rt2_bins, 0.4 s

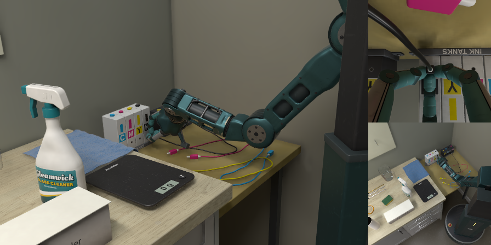R 504 468 52, 60 58 -55, -40 82 42, 2, tips 0 -12 151, 12 7 151, -1 1 145. Base. Camera -862 482 607, 93 -9 -36, -11 -99 -3

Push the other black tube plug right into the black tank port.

0 132 131 127 128 128 128 223 128 128 128 128 128 128 127 127 129 128 128 128
